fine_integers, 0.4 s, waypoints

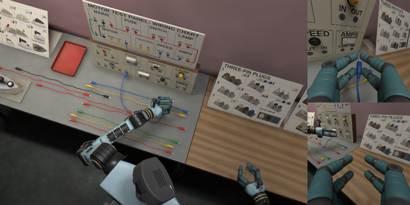R 448 -286 210, 55 78 -29, 82 -58 0, 22, tips 18 -19 131, 19 19 131, -19 20 131, -19 -19 131. L 529 216 126, 92 -22 -32, -14 -96 26, 3, tips 19 9 131, 19 -9 131, -19 -12 132, -19 12 132. Base. Camera -62 -97 1682, 32 22 -92, 61 -79 2
44820,-28562,21036,-19185,-9915,-14167,2217,1849,-1907,13125,1857,1930,13113,-1857,1951,13107,-1857,-1893,13067,52872,21602,12617,23341,440,16236,256,1856,934,13107,1857,-942,13096,-1857,-1161,13172,-1857,1227,13198,0,0,0

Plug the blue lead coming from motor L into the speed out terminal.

44864,-28519,21022,-19208,-9895,-14188,2252,1849,-1917,13127,1857,1938,13113,-1857,1988,13117,-1857,-1929,13077,52960,28004,9617,23181,5678,17781,228,1856,941,13111,1857,-919,13119,-1857,82,12680,-1857,-227,12545,-28,-44,-3
